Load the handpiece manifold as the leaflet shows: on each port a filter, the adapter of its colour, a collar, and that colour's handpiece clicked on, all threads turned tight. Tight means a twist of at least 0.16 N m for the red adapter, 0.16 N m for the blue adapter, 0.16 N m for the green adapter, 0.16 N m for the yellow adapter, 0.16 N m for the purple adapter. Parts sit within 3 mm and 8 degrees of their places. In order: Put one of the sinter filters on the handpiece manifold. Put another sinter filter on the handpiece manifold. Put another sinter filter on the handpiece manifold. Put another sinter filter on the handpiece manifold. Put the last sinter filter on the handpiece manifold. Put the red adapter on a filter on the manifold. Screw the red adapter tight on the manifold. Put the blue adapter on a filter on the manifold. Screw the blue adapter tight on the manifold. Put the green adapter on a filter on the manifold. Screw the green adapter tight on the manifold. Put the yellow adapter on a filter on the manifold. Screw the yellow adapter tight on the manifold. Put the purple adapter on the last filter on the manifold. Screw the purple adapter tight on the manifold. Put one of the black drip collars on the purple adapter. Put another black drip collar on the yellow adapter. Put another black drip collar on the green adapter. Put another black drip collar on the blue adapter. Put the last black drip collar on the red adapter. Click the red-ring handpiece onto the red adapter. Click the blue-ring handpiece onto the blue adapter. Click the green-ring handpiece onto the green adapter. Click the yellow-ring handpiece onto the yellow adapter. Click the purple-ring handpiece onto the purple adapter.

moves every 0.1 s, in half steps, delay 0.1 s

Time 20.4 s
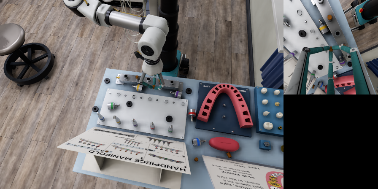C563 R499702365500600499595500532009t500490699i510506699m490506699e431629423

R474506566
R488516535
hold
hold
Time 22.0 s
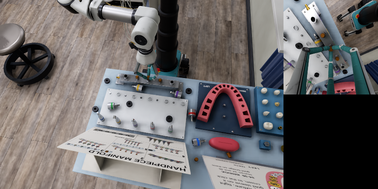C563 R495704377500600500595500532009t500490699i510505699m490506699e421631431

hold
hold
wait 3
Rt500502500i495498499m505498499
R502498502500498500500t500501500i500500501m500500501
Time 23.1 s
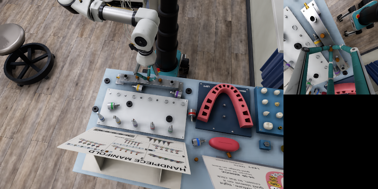C563 R495706377500600500594500533013t500488699i512506699m488507700e421632432

R500458488500524500500t500497500i502501500m497501500
R495450476500548500500t500497500i502501500m498501500
R488446462500574500500i502501500
R487444452500592500500
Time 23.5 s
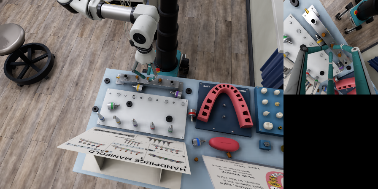C563 R494699374500600500599500515020t500484699i514508699m485508699e421630431

R483444446500604500500e513486481
R483446444500606500500i500501500
R483446446500604500500
R485450452500594500500t500499500
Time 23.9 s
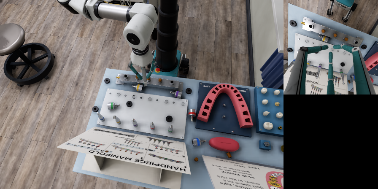C563 R490689364500600500589500455021t500483699i515509699m485508699e424628427

R490466469500564502500
R497482486
hold
R502498502498502500500
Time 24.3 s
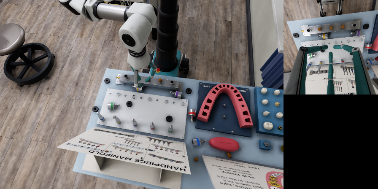C563 R489684359500600500567500426022t500482699i515509699m485508699e427627425

R502498502
hold
hold
B501506500
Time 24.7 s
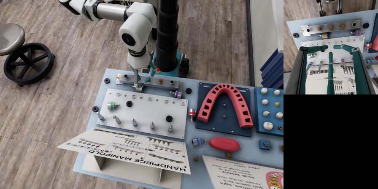C563 R489684359500600500567500426022t500482699i515509699m485508699e427627425

B504517500
B507531500
B510542500
B512552500
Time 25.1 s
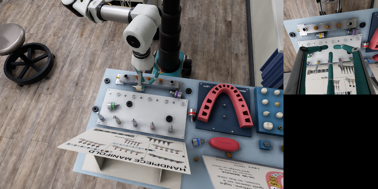C563 R495684355501600499567499426022t500482699i515509699m485508699e433627421

B513558500
B514562500
B515563500
B515562500
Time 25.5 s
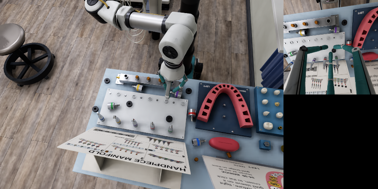C563 R521684343500600500567500426022t500482699i515509699m485508699e456627410

B513558500
B512552500
B510544500
B508534501
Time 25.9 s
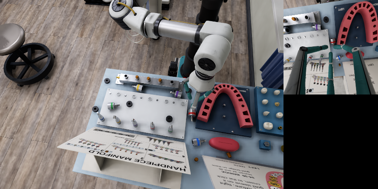C563 R543684333500600500567500426022t500482699i515509699m485508699e478627400

B505522501
B503510500
hold
hold
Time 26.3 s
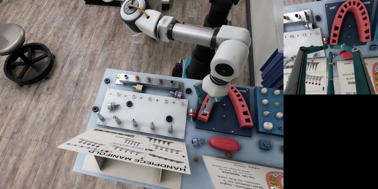C563 R551684329499600500567500426022t500482699i515509699m485508699e487627396

hold
hold
R508498500
hold
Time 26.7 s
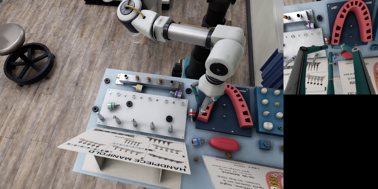C563 R549684329500600500567500426022t500482699i515509699m485508699e487627396

hold
hold
hold
R499512472496496503500i499499500m501499500
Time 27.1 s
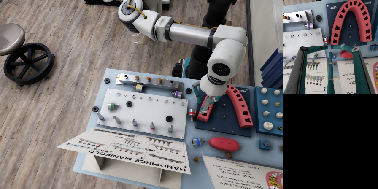C563 R550684329500600500567500426022t500482699i515509699m485508699e487627395

R494528440495490505500t500501500i498498499m503499499
R490546406491484508500t500505499i493495498m508496498
R488554386489480508500t500499500i501500500m500501500
R486558376485478509500t500502499i497498499m503498499
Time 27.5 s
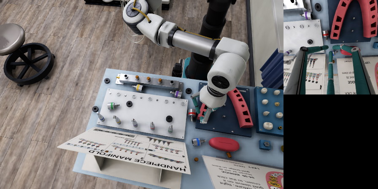C563 R548690318497600497572500430013t500485698i511506698m490506698e492627392

R486560374486478511500t500499501i503502501m496502501
R486560374486478511500t500502500i497499500m502498500
R485560381486480511500t500504499i494497498m506496498
R486558405488484511500i493496498
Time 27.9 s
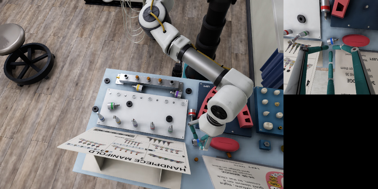C563 R545701295493599490580500440014t500485699i511506698m489506698e506625385

R490556437491490508500t500498501i504502501m496503501
R494538471i507504503
R498518490t500497502
hold
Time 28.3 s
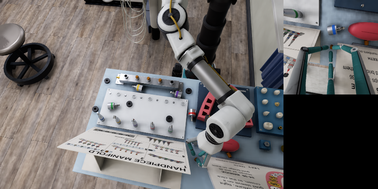C563 R543710284490598486584501445016t500485699i512507699m488507699e520625381

R500498502m499500501
R502498502498500500500
hold
hold
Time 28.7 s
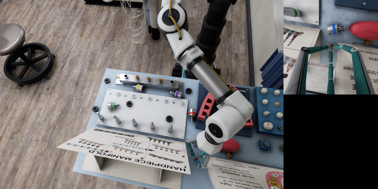C563 R542710283490598485584500445018t500484700i513508700m486508700e520626381

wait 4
R505496503
hold
hold
hold
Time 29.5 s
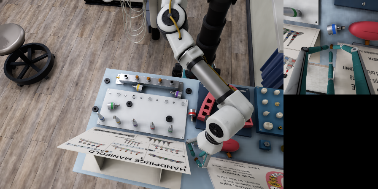C563 R543710283490598485584500445018t500484700i513508700m486508700e520626381

R502510502498498500500
R502520500
R502528500498498500500
R500524498
R500516500
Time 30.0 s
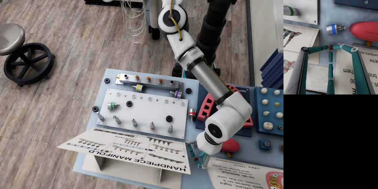C563 R543713283490598484584500446018t500484700i513508700m486508700e521627381

hold
R502500502498500500500
hold
Rt500506500i495499500m505497500
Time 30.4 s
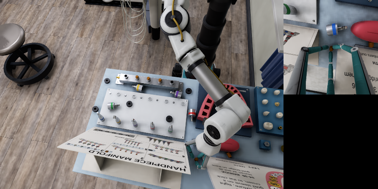C563 R542715282490598483584500446018t500485700i514506699m486508700e523628381

hold
R502498502500500500500t500506500i495499500m505497500
Rt500502499i497500499m503499499
Rt500506497i492497497m508496496
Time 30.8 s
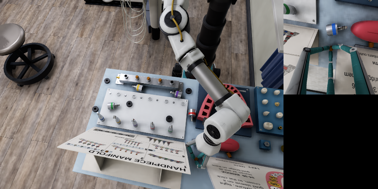C563 R542716282490598483584499446011t500489700i511505700m489506701e522628382

Rt500507497i490496496m511494495
R503498504m510494496
hold
hold
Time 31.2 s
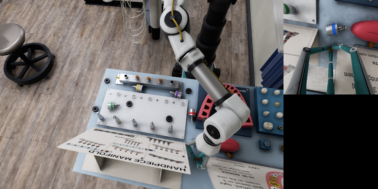C563 R542716282490598483584499446009t500490699i511505699m490506699e522628382

R503486506
R504472509e479486498
R501454524
R495444546
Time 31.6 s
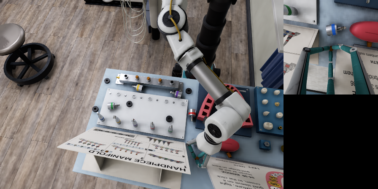C563 R543713283490598483584499446009t500490699i511505699m490506699e520628382

R485446580
R477454610
R471466636
R470476648
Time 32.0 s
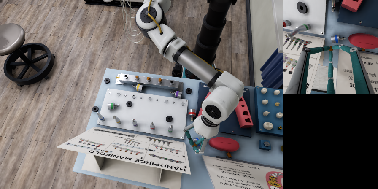C563 R540705297490598482584499446009t500490699i511505699m490506699e502628387

R468482651e386514583
R469486653i490495496m510496496e396508585
R469486653e405504588
R471486652e412502591
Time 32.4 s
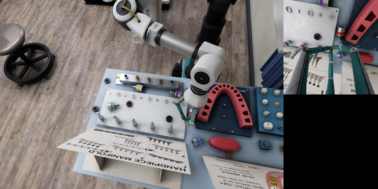C563 R534701324490598482584499446009t500490699i511505699m490506699e481631402

R470486650
R470486650
R468488651
R469490647
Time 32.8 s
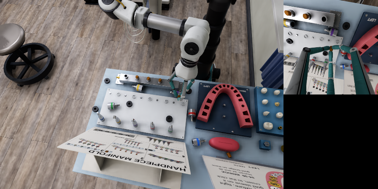C563 R528699347490598482584499446009t500490699i511505699m490506699e466631419

R477504621
R486522584
R495524546
hold
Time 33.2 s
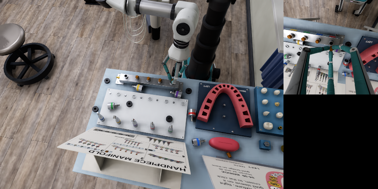C563 R523701370490598482584499446009t500490699i511505699m490506699e457630434

hold
R502500502
hold
hold
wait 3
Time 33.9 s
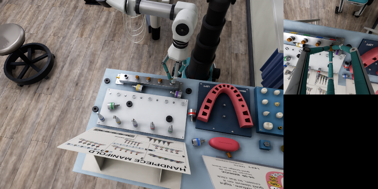C563 R523702371490598483584499446009t500490699i511505699m490506699e456631436

hold
hold
R502498500
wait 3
R502500502
R504502501
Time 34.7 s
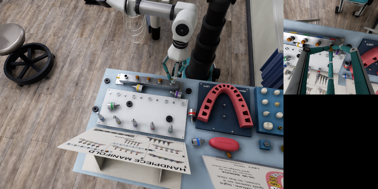C563 R523702371490598483584499446009t500490699i511505699m490506699e456631436

R504506501
R504510501
R502512502
R502512502
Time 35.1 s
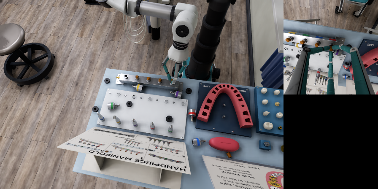C563 R523704371490598483584499446009t500490699i511505699m490506699e457631436

Rm509495497
R502502502
hold
hold
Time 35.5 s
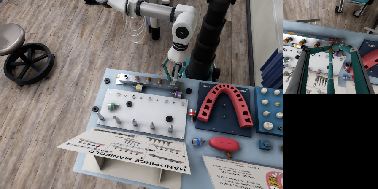C563 R523705371490598483584499446009t500490699i511505699m490506699e457632436

hold
R502498502500498500500t500503499i495498498m505498498
Rt500501500i500500501m500500501
Rt500499500i501500500m499500500
R502496502t500498500i501501500m499501500
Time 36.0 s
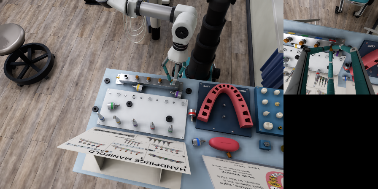C563 R523705371490598483585499447010t500490699i511505700m489506700e457632437

R505486503t500497500i501501499m498501499
R506474501500504500500t500501500i499500500m501500500
R519466484497516496500t500498500i501501500m499500500
R533468461495532493500t500498500m499500500e519502462
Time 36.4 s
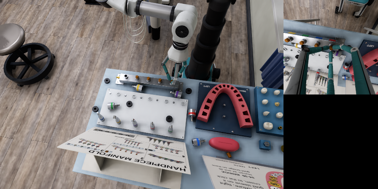C563 R523704371490598483584499446014t500488699i513506699m488507700e457631436

R555474426491552487500t500497500i501501500
R570478397490570482500
R579482381490582478500t500499500
R582484374488586478500
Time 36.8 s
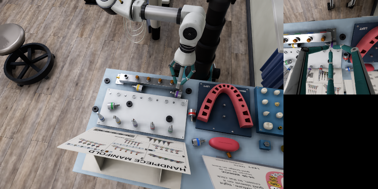C563 R531699360492598481566491426017t500485699i513507700m487507700e463634426

R581490374488586478500
R583492374487586476500
R581496374489586476500
R581496374489586474500
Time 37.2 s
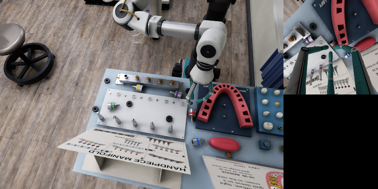C563 R545697337495598479517480404017t500485699i513507700m487507700e481642410

R581498374489586474500e612516437
R581498374491586473500
R581500374491586473500
R580508376491584473500
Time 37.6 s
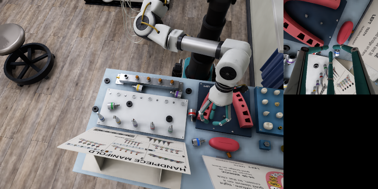C563 R560697314499597476463477410017t500485699i513507700m487507700e502646398

R575530384491578473500
R566554398491570477500
R544572424493548483500
R525572450494528491500
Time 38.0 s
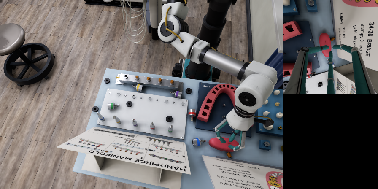C563 R574702293502596474422485439017t500485699i513507700m487507700e525644390

R507550474
hold
hold
R500498502498500500500
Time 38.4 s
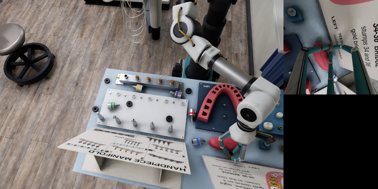C563 R577712286502596472414487450017t500485699i513507700m487507700e534644389

hold
hold
hold
R501506496500496500500
R502514491500494498500e503490493
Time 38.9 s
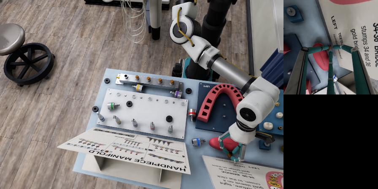C563 R577712286502596471414487450017t500485699i513507700m487507700e534644389

R502520489500494498500
R503518493
R504512497
R502506502
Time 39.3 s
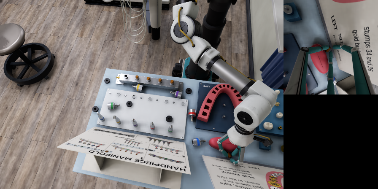C563 R577715284504596471416488448017t500485699i513507699m487507700e535643388

R501504506i502502501
R498502511
R498500513
R498500513i502502501
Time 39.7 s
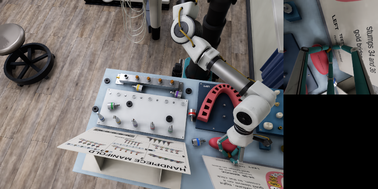C563 R577716284504596471416488447016t500485699i512506699m487507700e534644389

Ri501501500
R501500504i499500500
R504502497i499500500
R505502495
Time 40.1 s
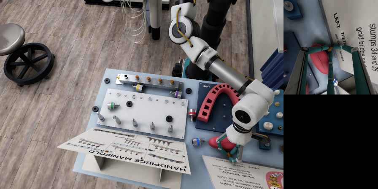C563 R576716286504596471416488447018t500485699i514508700m487507700e533645390

R505502493
R505500495i501500500
hold
Ri504501501
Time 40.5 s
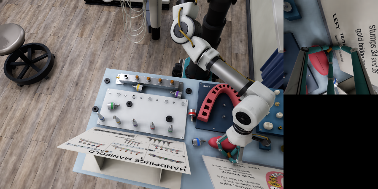C563 R577717285504596471416488448015t500485699i510507699m487507700e535644389

Ri505502501
Ri506502502
Ri507502502
hold
Ri508503502
Rt500502500i502501502m503499500
Ri500500501m503499499
Rt500505498i495497498m508496497
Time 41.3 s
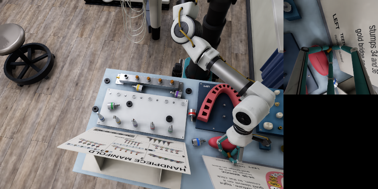C563 R577717285504596471416488448014t500486699i510506699m488507700e535644389

Rt500505498i495497498
Rt500504499i497498499m504497499
Rm501497500
Rm500497500
Rm500496500
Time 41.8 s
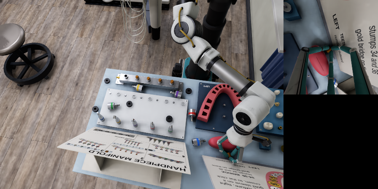C563 R577717285504596471416488447009t500487699i507504698m491507699e535644389

hold
hold
R501488504
R501476506
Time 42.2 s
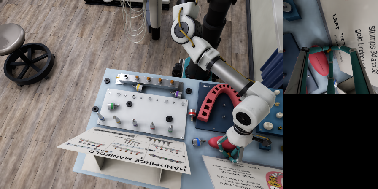C563 R577717284504596471416488447009t500487699i507504698m491506699e535644389

R501468506t500504499i498499500m502496499
R501466506m504499499
R503476504m504500499
R503486504t500498501i504503501m498503501
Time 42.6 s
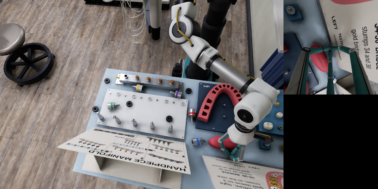C563 R577712285504596471416488447002t500491698i505503698m493503698e533644389

Ri504503502
Rt500498501
Rt500498501i503501501m497502501
Rt500496501i504502500m496502501
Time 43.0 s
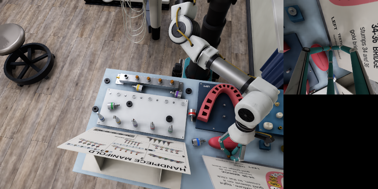C563 R577711285504596471416488447009t500489699i510506700m491505699e533644389

Rm497502500
Rt500498500i502501500
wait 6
R501496504
hold
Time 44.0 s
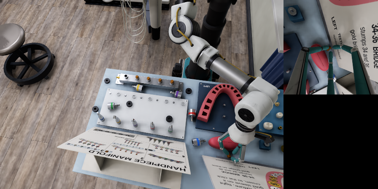C563 R577711285504596471416488447016t500486700i513507700m487507699e533644389

hold
R502498502
hold
R502502502
R500510502502496502500
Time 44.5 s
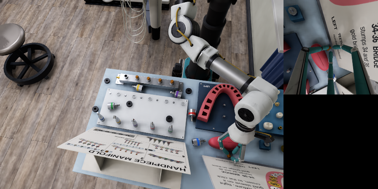C563 R577711285504596471416488447016t500486700i513507700m487507699e533644389

R498518502505496503500
R499520504505496503500
R502516508
R498510513
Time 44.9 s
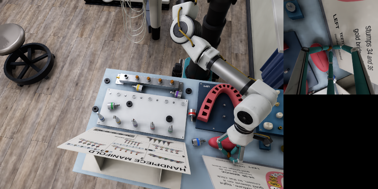C563 R576714286504596473417488446016t500486700i513507700m487507699e534643388

R499504515
hold
hold
R505498493
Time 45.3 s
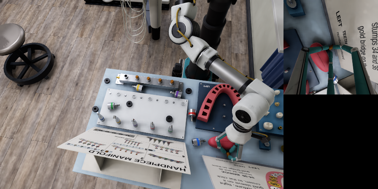C563 R576716288504596474417488445016t500486700i513507700m487507699e533645389

R504500489
R504502489
R503508493
R502510498
